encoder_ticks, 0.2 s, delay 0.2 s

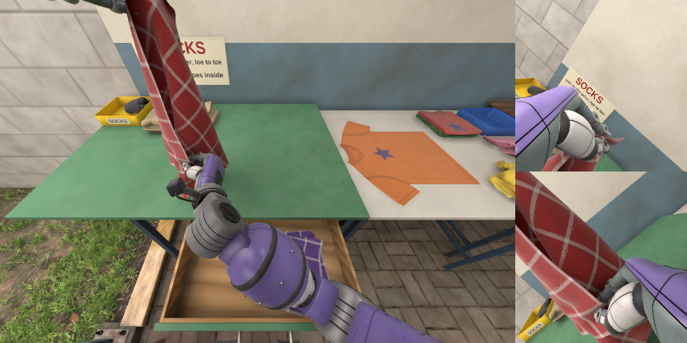R joints 47 -1 -58 116 -31 -66 119, 476 177 978, 48 82 -31, 86 -51 0, 0, tips 14 47 121, 20 56 125, 4 54 124, -13 52 122. L joints 17 125 34 130 53 -42 163, 533 161 1281, 64 -69 -33, -74 -68 0, 0, tips 15 -43 124, 22 -52 126, 4 -47 126, -13 -47 122. Torso joints 407. Base. Head 0 48. Camera 173 0 1286, 67 0 -74, 0 -100 0
2580,2034,1393,3363,1690,1298,3402,0,14,47,121,20,56,125,4,54,124,-13,52,122,2247,3473,2429,3525,2652,1574,3900,0,15,-43,124,22,-52,126,4,-47,126,-13,-47,122,407,0,0,2048,2047,2594

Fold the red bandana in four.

2575,2050,1400,3388,1701,1293,3393,0,18,64,113,20,40,118,4,49,121,-13,50,122,2247,3474,2430,3525,2653,1573,3901,0,21,-81,102,18,-26,113,6,-35,118,-12,-48,122,407,0,0,2048,2047,2592
